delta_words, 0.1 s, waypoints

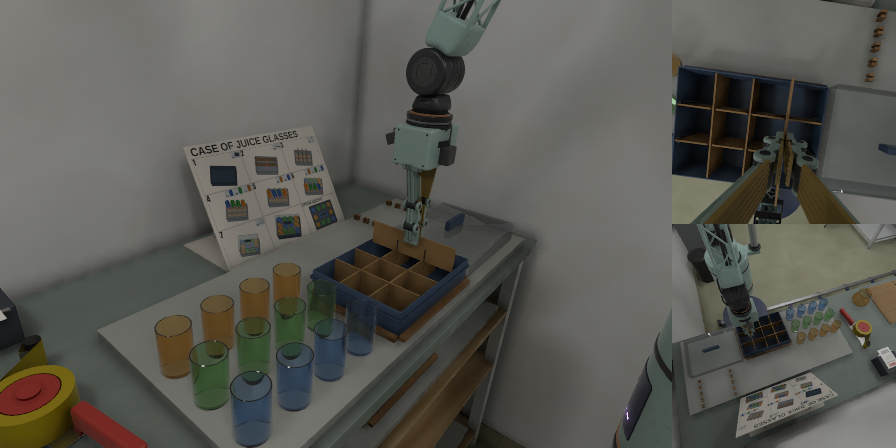R 192 398 867, 0 100 0, 64 0 77, 1. Camera 1363, 2 40 91, 100 -5 0

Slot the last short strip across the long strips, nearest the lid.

R down 10 tipaway 0 close 1
